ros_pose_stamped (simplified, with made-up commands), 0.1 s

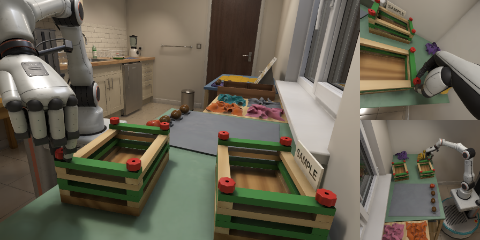R 369 -545 130, 1 0 -100, 87 -50 0, 10, tips 18 43 177, 26 85 179, 9 63 99, -14 59 87, -31 58 79. Base. Camera 689 -908 347, -18 93 -32, 98 20 4
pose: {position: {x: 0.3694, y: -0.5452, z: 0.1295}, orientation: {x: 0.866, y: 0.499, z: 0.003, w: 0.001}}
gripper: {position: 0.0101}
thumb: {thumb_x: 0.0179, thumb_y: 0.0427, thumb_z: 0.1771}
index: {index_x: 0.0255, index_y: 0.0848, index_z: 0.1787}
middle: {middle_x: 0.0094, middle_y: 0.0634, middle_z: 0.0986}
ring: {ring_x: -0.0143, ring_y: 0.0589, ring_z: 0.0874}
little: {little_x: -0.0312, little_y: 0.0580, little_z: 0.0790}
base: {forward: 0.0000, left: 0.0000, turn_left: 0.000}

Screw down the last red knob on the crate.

pose: {position: {x: 0.3696, y: -0.5447, z: 0.1301}, orientation: {x: 0.867, y: 0.499, z: 0.003, w: 0.001}}
gripper: {position: 0.0000}
thumb: {thumb_x: 0.0253, thumb_y: 0.0488, thumb_z: 0.1756}
index: {index_x: 0.0232, index_y: 0.0797, index_z: 0.1772}
middle: {middle_x: 0.0093, middle_y: 0.0633, middle_z: 0.0986}
ring: {ring_x: -0.0144, ring_y: 0.0588, ring_z: 0.0871}
little: {little_x: -0.0308, little_y: 0.0580, little_z: 0.0791}
base: {forward: 0.0000, left: -0.0001, turn_left: 0.000}
